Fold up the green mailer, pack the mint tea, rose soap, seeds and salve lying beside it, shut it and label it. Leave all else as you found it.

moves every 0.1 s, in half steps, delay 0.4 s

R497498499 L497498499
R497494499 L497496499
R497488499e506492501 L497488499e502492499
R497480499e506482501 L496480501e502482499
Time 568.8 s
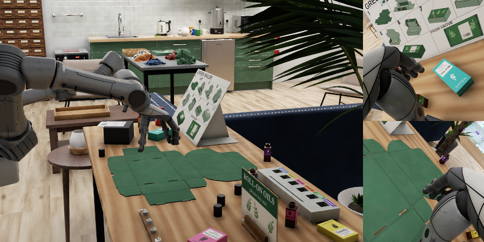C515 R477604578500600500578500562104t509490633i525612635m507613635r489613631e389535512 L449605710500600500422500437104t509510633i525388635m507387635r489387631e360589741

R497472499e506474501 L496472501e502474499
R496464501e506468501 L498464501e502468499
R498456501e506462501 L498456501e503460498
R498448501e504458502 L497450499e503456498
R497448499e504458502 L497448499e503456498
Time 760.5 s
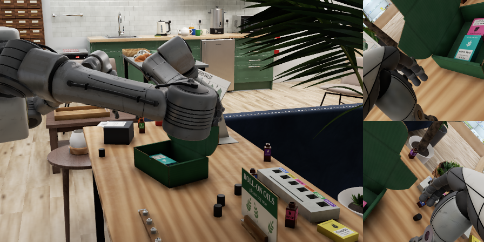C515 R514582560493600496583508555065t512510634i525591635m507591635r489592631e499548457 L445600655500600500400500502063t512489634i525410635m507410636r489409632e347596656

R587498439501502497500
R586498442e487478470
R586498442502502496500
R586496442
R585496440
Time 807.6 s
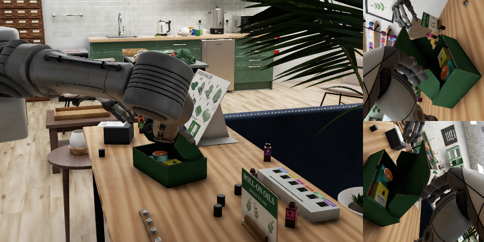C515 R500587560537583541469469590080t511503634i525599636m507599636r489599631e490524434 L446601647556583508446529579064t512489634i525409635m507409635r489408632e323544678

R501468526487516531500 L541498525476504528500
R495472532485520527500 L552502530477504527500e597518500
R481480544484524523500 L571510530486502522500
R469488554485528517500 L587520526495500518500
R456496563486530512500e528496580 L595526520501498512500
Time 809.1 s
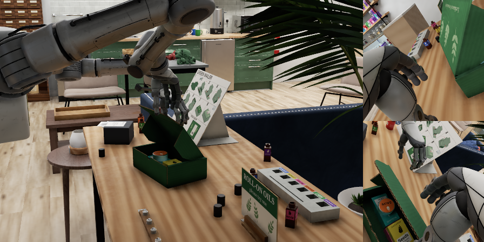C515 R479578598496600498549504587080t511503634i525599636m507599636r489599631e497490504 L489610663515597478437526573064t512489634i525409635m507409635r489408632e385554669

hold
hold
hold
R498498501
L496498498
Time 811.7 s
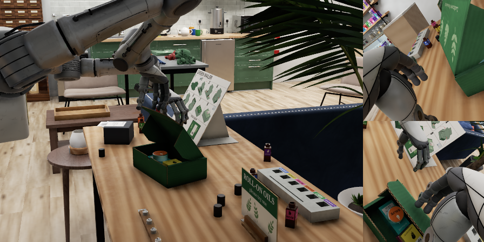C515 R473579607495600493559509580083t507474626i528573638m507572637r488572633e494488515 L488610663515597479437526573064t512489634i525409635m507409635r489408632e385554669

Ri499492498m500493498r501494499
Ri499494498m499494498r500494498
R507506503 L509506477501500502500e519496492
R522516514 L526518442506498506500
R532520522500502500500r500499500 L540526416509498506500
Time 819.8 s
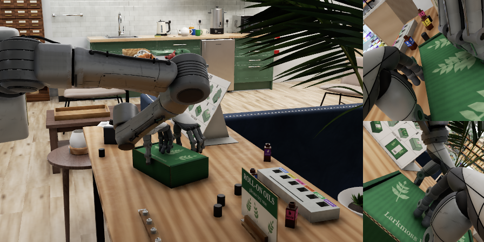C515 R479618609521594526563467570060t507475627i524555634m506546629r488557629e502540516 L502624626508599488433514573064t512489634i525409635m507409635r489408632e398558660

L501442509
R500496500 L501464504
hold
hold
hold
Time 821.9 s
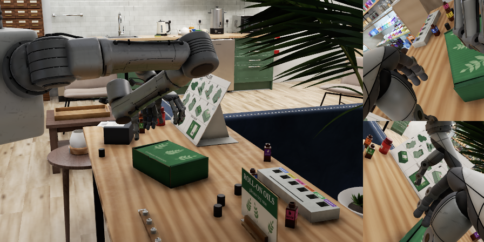C515 R465605633516594529547467582059t507475627i524555634m506546629r488557629e508530546 L484606658510599490420514558064t512489634i525409635m507409635r489408632e374549671

R548494463490472499500t503521507 L420486539498486494500t501494500i500507500m500507500r500506500
R553492457488468501500t503521505i500516501e533456413 L405484545497484492500t502491500i500510500m500510500r500509500
R553492457488468501500t502514501e527456414 L405484545496484491500t502489500i500511500m500510500r500510500
R558494457488468501500t502511500e520458419 L406486546496484491500t502490500i500511500m500510500r500511500e395490515
R559494458488468501500t502510500e515460422 L409488547497484492500t501491500i500505500m500505500r500506500
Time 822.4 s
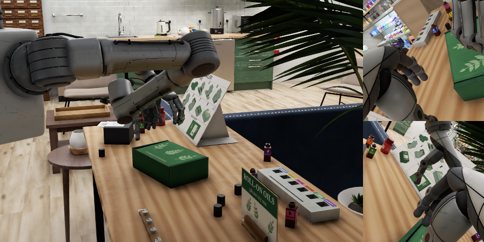C515 R469605630514595528541469586063t508484631i525565635m507562634r488567631e512526538 L479605662512599490418516554061t512488634i525411635m507410635r489410632e363548674

R559494458488468501500t502510500e509462431 L409486547497484492500t500498500i500505500m500505500r500505500
R559492458488468501500t502511500e503460443 L408486545497484492500t500498500m500504500r500504500
R556492458488468501500t502511500e499458455 L408486545497484492500t500498500i499503500m500501500
R554494459487468502500t502511500 L409488544497484492500t501486497i499508498m500503499
R557494459487468502500t501506500 L409486544497484492500t500499500i499500500m500501500
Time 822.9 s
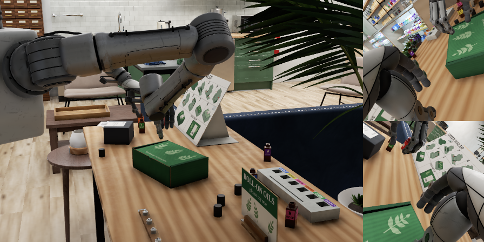C515 R483603619507598520513479597051t512507634i525575635m507575635r488575631e516515516 L454601675522597491412524541032t515473634i525425635m507424635r489423632e333545678

R557494459488468501500t501505500 L408486545496484493500i500498500
R556494458488470501500t501504500 L408486545496484493500
R556494458488470501500t500500501 L409488544497484492500
R556492458487468502500t500505499i500497499m500498499 L410486546497484492500e439476474
R554494462488470501500t500501500i501500500m499500500e494486516 L410486546497484492500
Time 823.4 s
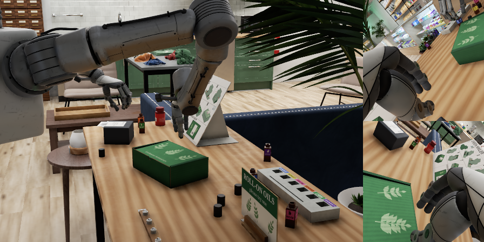C515 R498602608502599511483490598037t514522634i525575635m507575635r488576631e515503507 L429597688531595493409532526022t516467633i524431635m507428635r489427632e307540673

R534496475493482500500t500502500i500501500e499498513 L410486546497484492500
Rm500501500e499502510 L416488540498486494500
R501498497497500499500 L446492524499492496500
hold
L500498500
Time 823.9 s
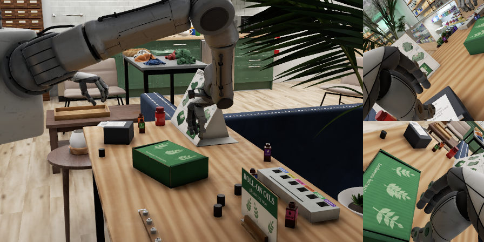C515 R513601597500600502456498590032t515526634i525574635m506574635r488576631e513498507 L404594702540592496409540510027t515471634i525428635m507428635r489427632e287533665

hold
hold
hold
L498498494
hold
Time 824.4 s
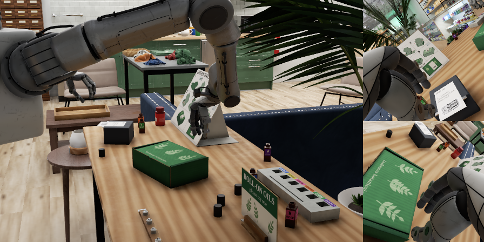C515 R513601597500600500455500589033t515526634i525575635m506575635r488576631e513497508 L395592707543590498410543505027t515471634i525428635m507428635r489427632e284531662

hold
hold
L502522496499500484500
L502544496499500469500e491610487
L499554498497500463500e490652471
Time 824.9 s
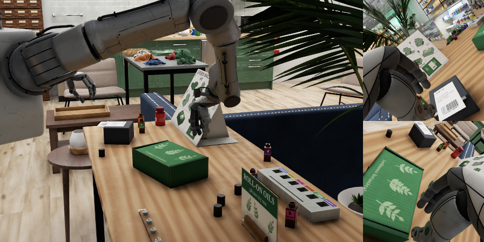C515 R513600597500600500455500590033t515526634i525575635m506575635r488576631e513497508 L395592706542591498410542505027t515471634i525428635m507428635r489427632e284531662

L497554499497500463500e501668458
L499556498499498462500e518674447
L503558498499498462500e537664444
L511560498498500468500e554634454
L519560497499500474500e566610463
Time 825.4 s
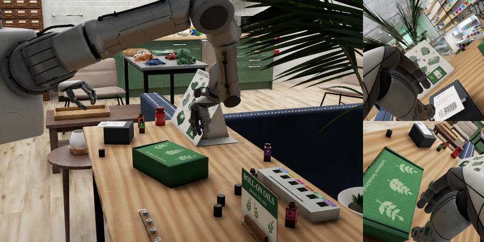C515 R513600597500600500455500590033t515526634i525575635m506575635r488576631e513497508 L396602706564577496423564505027t515471634i525428635m507428635r489427632e282560656

L531548496500500486500e563578475
L537536494499500496500
L542520494
L540508495
L524502496
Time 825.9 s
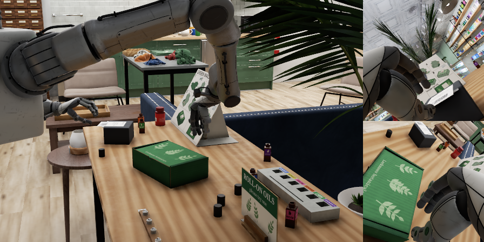C515 R513600597500600500455500590033t515526634i525575635m506575635r488576631e513497508 L401617706582558495442582503027t515471634i525428635m507428635r489427632e294593644

hold
hold
hold
hold
hold
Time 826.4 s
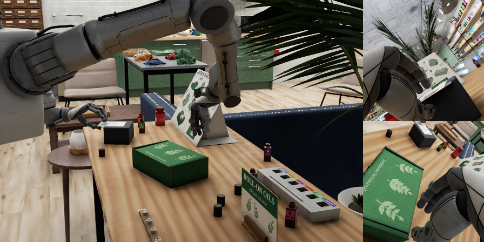C515 R513601597500600500455500590033t515526634i525575635m506575635r488576631e513497508 L409621705582558495443582503027t515471634i525428635m507428635r489427632e301596645

L500498500
hold
hold
hold
Lt501497500i500502500m500503500r500504500
L499498498t501495500i500504500m500505500r500506500
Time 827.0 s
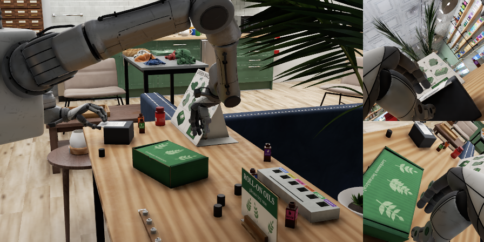C515 R513601597500600500455500590033t515526634i525575635m506575635r488576631e513497508 L409621705582558495442582503027t515471634i525428635m507428635r489427632e301596645

Lm500505500r500506500
Lt501496500i500504500m500505500r500506500
Lt501497500i500504500m500505500r500506500
Lt501497500i500504500m500505500r500506500
Lt501497500i500504500m500505500r500506500
Lt501496500i500504500m500505500r500506500
Li500504500m500505500
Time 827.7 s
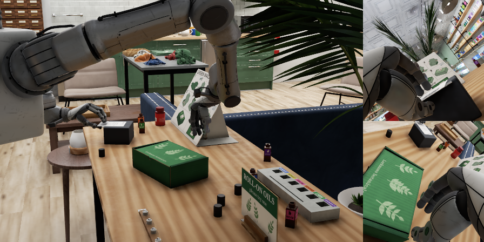C515 R513600597500600500455500590033t515526634i525575635m506575635r488576631e513497508 L409621705582558495442582503016t516466634i525433635m507435635r489435632e301596645

Lt501496500i500504500m500501500
Li500504500
Lt501495500i500505500
Lt500497499i500501499m500503499r500502499
Lt501490497i499504498m500505498r500503499
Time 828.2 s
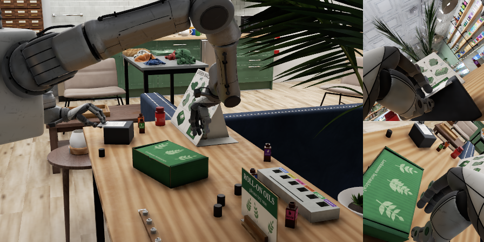C515 R513600597500600500455500590033t515526634i525575635m506575635r488576631e513497508 L409620705582558495443582503006t516462634i525439635m507440636r489444632e301596645

Lt502484494i498507496m500506497
Lt502482494i498508497m499507497r500503499
Lt501484494i499508497r500504498
Lt501486495
Lt500487495m500507497
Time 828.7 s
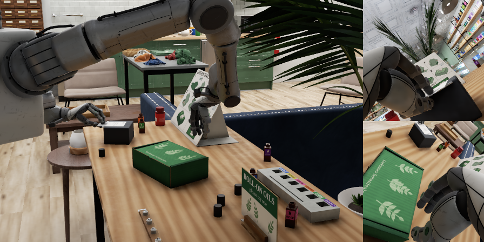C515 R513600597500600500455500590033t515526634i525575635m506575635r488576631e513497508 L409620706582557495443582503003t517460634i525442635m507440636r489444632e301596645

Lt500487496
Lt500487496i498508497
L503496498t500487495
L508486497t500487495
L505468497t500487495i499508497
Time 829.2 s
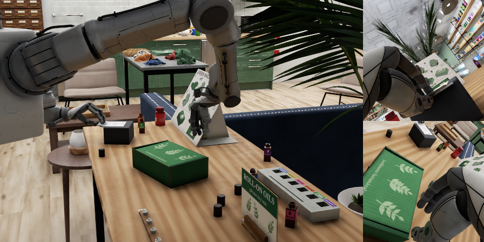C515 R513600597500600500455500590033t515526634i525575635m506575635r488576631e513497508 L409620706582557495443582504000t517457633i525442635m507441636r489444631e301596645

L498450497t500487495
L486436497t500487495r500501500e472468512
L477430498t499488496e467462512
L473428499t499488496e466462511
L466426499t499488496r500501500e464462507
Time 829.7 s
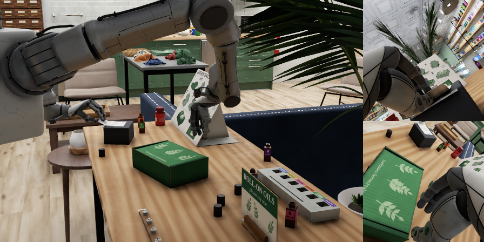C515 R513601597500600500455500590033t515526634i525575635m506575635r488576631e513497508 L410614706582558495442582503000t518456633i524444634m507443635r489447630e299594646

L479432483499496498500t499488496e461464500
L510446454499492498500t499489496
L536468432500488500500t499489496i498508497r500501500
L556486422502486499500t499489496e478478500
L566496419502484499500t498489496
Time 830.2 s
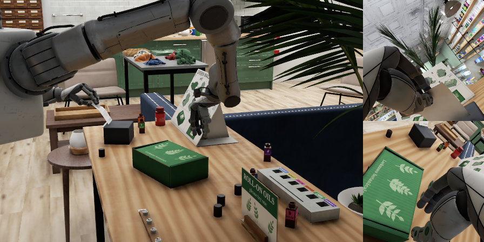C515 R513600597500600500455500590033t515526634i525575635m506575635r488576631e513497508 L403595705582558496442582502000t518455633i524443635m507443635r489448631e287583648

L568502418502484499500t498489495r500501500
L568500418501486497500t498489495
L566500419501486497500t498489495e541432561
L566500419500484500500t498488496r500501500e558446562
L565502420501484502500t498488496e571476551
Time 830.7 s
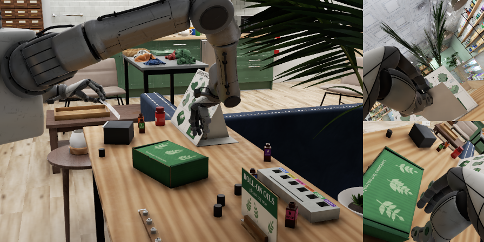C515 R513600597500600500455500590033t515526634i525575635m506575635r488576631e513497508 L418591685581558508442582495000t518455633i524443635m507443635r489449631e281573650

L563502419501486502500t498488496
L565502420501486502500t497488495
L566502419501486502500t497488495
L566500419500486500500t497488495r500499500
L566500419500486500500t497488496e602574494
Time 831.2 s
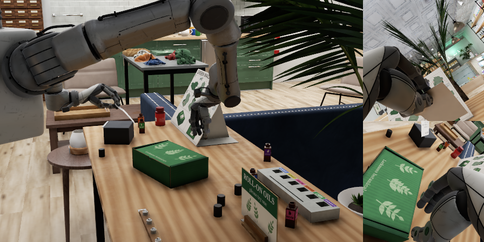C515 R513601597500600500455500590033t515526634i525575635m506575635r488576631e513497508 L436592664580557520445582486000t518456633i524444635m507443635r489450631e297563664

L566500419500486500500t497488496e607578483
L565500420500486500500t497488496r500501500e612578470
L566500419500486500500t496488495e615576459
L567500421500486500500t496488495i499509496e616570446
L566500422500486500500t496488495e613564436
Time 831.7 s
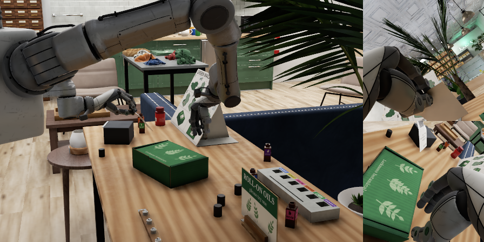C515 R513601597500600500455500590033t515526634i525575635m506575635r488576631e513497508 L454593643576557531447582479000t518456633i524444635m507443635r489449631e324581664

L565500420500484500500t496488496
L565500420500484500500t496488496i499508497
L565500420500486500500t496488496
L565502420500486500500t496488495
L549500440502488499500t496488495
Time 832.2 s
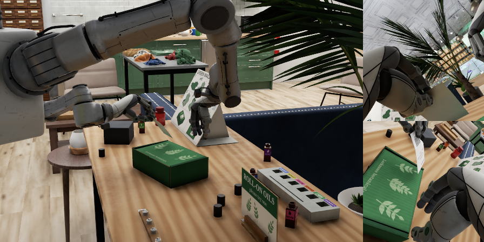C515 R514601596500600500455500590033t515526634i525575635m506575635r488576631e513497508 L473594621571558541450582471000t518456633i524444635m507443635r489450631e355600649

L520498472t495488495
Lt495488496
Lt495488496
Lt495488496
Lt495488495m499505498
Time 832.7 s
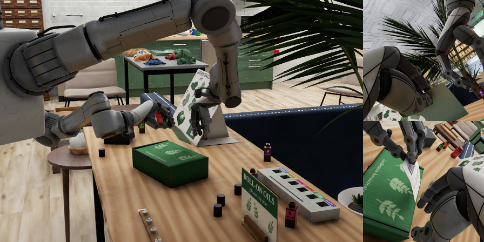C515 R514601596500600500455500590033t515526634i525575635m506575635r488576631e513497508 L488594605566557549454582466000t518456633i525444635m507443635r489450631e377606630

L499502498t495488495
L497516499t495488495
L496532501t495488495
L496538501t495488495
L494536499t494488495m500504498
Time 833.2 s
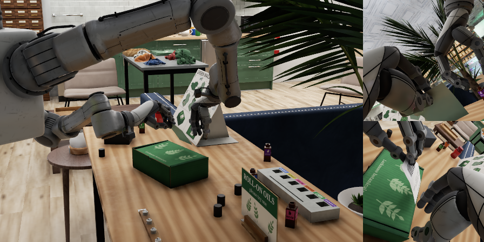C515 R514601596500600500455500590033t515526634i525575635m506575635r488576631e513497508 L487594605566557549454582466000t518456633i525444635m506443635r489450631e376606630

L488530493t494488495
R494500502 L483524490t494488496
R480508513e504516514 L483520490t494488496
R465516526e507528522 L483522490t494488496
R458520531 L484524491t494488495
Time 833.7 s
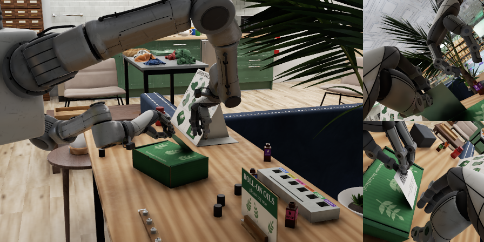C515 R514601596500600500455500590033t515526634i525575635m506575635r488576631e513497508 L486604604566557549454582466000t518456633i525444635m506444635r489450631e372610628

R457520533 L486524493t494488495
R456518532 L488524493t494488495
R456518532 L490524492t494488495
R460520530 L492514496t494488496
R462522526 Lt494488496
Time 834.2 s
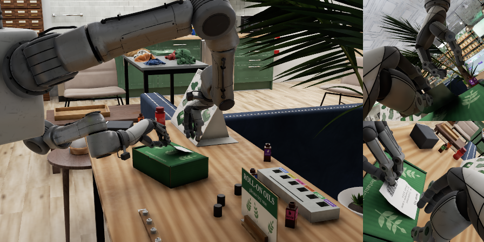C515 R506605603500600500455500590033t515526634i525575635m506575635r488576631e514502514 L483611602566557549454582466000t518456633i525444635m506444635r489450631e368612626

R471524517 Lt494488496
R480524509 Lt494488495
R487522502 Lt494488495
R492522498 Lt494488495
R493520497 Lt494488495
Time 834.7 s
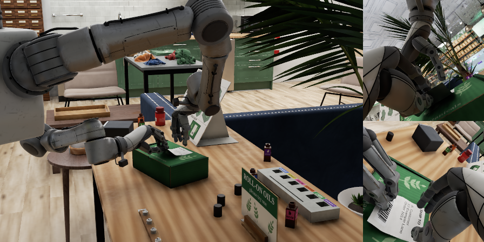C515 R496612610500600500455500590033t515526634i525575635m506575635r488576631e514506522 L482614601566557549454582466000t518456633i525444635m506444635r489450631e367614625

R493522497 Lt494488496m500504499
R493522497 Lt494488496
R494528494t500501500 Lt494487495
R494528494 Lt494486495r500501499
Rt500507499i500498500m500499500 Lt494486495
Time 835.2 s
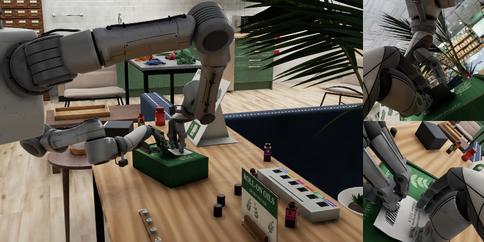C515 R494617611500600500456500590033t514526634i525574635m506575635r488576631e514511523 L482614601566557549454582466000t517456633i525444635m506444635r489450631e367613625

Rt501513497i500495499m500497499 Lt494486495
Rt502520496i499491499m500496499 Lt494486495i498508497m500504498
Rt502519496i499491498 Lt494486495
R497526492t500512497m500498500 Lt494486495e481522472
Rt497486503i501505502m500504501 Lt494486495i499509496e461542439
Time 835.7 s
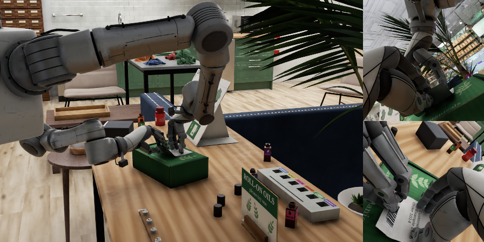C515 R494618611500600500455500589033t514525634i525574635m506574635r488576631e514511524 L482614601566557549454582466000t517456634i525444635m506444636r489449631e367613625

Ri501507503m500506502 L498496497500500500500t494487495i499510496e456546424
Rt497485503m500506502 L499496498t494486494i499509496e457540415
Rt497486503i502507503m500505502 Lt494486494i498508497e461536410
Rt497485503i502507503m500505502 Lt494485494e466530407
Rt497485503i502508503 L497496499t494485494e474522419
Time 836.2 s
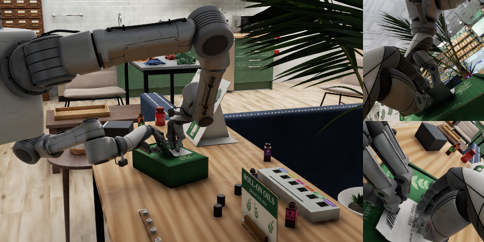C515 R493618611499600502456498590019t517537631i524571634m506572634r488576631e515514523 L481614601565558549453581466000t517457634i525445635m507444636r489449631e360620614

Rt497485503m500504502 Lt494485494e487510456
Rt497485503i502509502 Lt494485494
Rt497485502 Lt494486494r500503499
Rt497484502i502510501 Lt494486494
Rt497483502m500502501 Lt494486495
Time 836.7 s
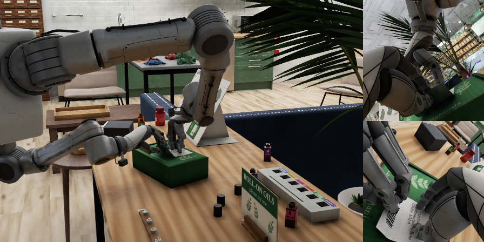C515 R493618611499600502456498590027t515531633i525572635m506576635r488576631e515513523 L481614601566558548453581466000t517457634i525445635m507444636r489449631e353627594

Rt497482502i502511502 L500494500498500501500t497493498i499504498m500502499r500501499
L500492500496500505500t500499500i500499500m500499500r500499500
Rt497481502 L504492502492500510500t500500499
Rt497481501i501510501 L505492504488500515500t500500499i500499500r500499500
Rt497480501 L505492504483500521500i500499500m500499500r500499500e533490517
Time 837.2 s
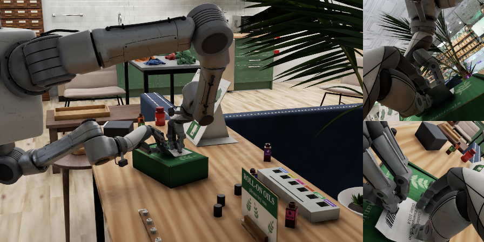C515 R493618611500600501456499590028t515530634i525574635m506576635r488576631e515512523 L482614601565558548453581466000t517457634i525445635m507444636r488449631e353627594

Rm501502501 L505494504479500526500t500501500i500498500m500498500r500498500e547482534
Ri500509501 L505498504478500529500t499504500i500494500m500494500r500494500e551478536
L505498504480500531500t498509500i500490500m500489500r500491500e553478529
Ri500508501 L507500503480500531500t498515501i500488501m500488500r500487500e556474533
Ri500507501 L505502504478500532500t497518500i500488501m500488500r500485500e556472530
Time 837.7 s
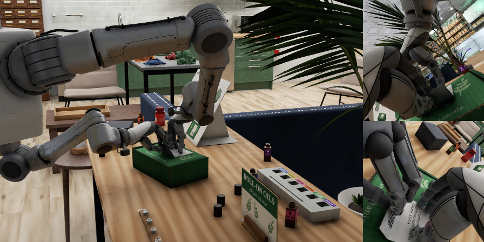C515 R493618611500600501455499590034t514526634i525576635m506575635r488576631e515512524 L483614601555574540441567456000t517460634i525443635m507443636r488447631e360625598

Rt497485502i500506501 L505502504478500529500t497516500i500491501e552472523
Rt498486502 L502502503480500528500t498513499i500495500r500492500
Ri500505501 L497498499484500523500e534488489
Ri500503501m500501501 L492496496488500515500t498510500
Rt498486501i500502501 L488498493t500501501e505502482
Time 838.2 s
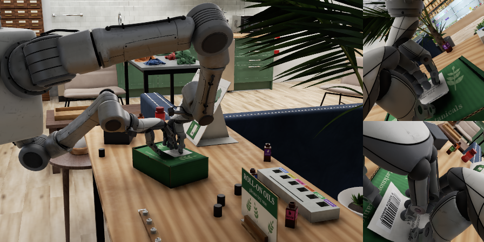C515 R493618611500600501455499590036t514525634i525577635m507575635r488576631e515512524 L484616602531592523426539445032t514475634i525427636m507426636r488429631e375618606

Rt498487501 L491500494t501492501e498504489
Ri501502501 L490500492498500501500t502490501e497502499
Rt498488501i501501501 L487500492e496500505
L491500494
Rt498489501i501500500 L496500498
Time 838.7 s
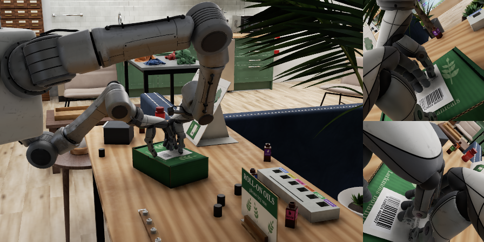C515 R493618611500600500455500590036t514524635i525578636m507575636r488576631e514512524 L481616600520597514422525443039t513480634i525425636m507425636r488425631e378617603

hold
Rt498490501i501500500
Ri500499500
Rt498491501m499502501
Ri500498499m499502500
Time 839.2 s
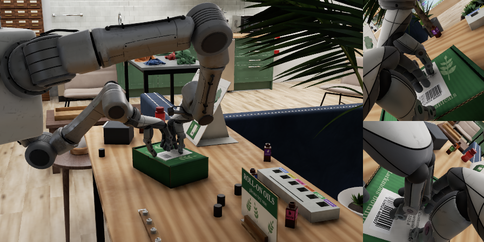C515 R493618611500600501456499590035t514524635i525577636m507575636r488576631e514512524 L479616599519597514422524443032t515474634i525425636m507425636r488425631e378617604

Rt499492500 L501502502
Ri500497499
Rt499492501
hold
Rt499494501
R500524493i500498500m500501501 L497496499
R500508493t499494501 L483474500
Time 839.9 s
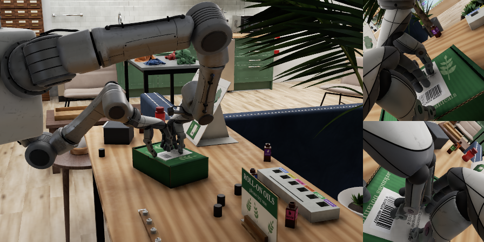C515 R493618611501600500455500589035t514524634i525575635m506575635r488576631e514512524 L480616599519597514422524443032t515474634i525425636m507425636r488425631e378617604

R503494493t499495501 L468450502500498500500
R512492504m501500501 L457444522500490500500
R520494515t500503500i500501500m501499501 L454450546501484502500e503488529
R514506514t501506500m500498500 L455458562501480502500e502488535
R502518506t501506499 L459464571500476500500
